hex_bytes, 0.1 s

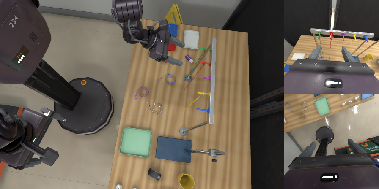R -244 509 24, 0 100 0, -37 0 -93, 110. L 154 636 347, 86 50 -14, -16 0 -99, 70. Base. Camera 1873, 1 96 28, 100 -1 0

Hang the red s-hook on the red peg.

8008008008008008000008017FA7E78008008005D3800800800
